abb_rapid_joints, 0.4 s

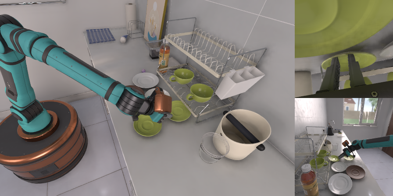R joints 0 22 89 54 43 -78, 979 115 876, 55 54 -63, -71 71 0, 16. Camera 1044 -343 1388, -25 69 -68, 93 37 2
MoveAbsJ [0.5,21.9,88.9,54.2,42.6,-78.3], vmax, fine, tool0;
g_MoveTo 16.5;

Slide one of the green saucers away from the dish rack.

MoveAbsJ [2.0,20.8,90.6,54.9,43.5,-80.1], vmax, fine, tool0;
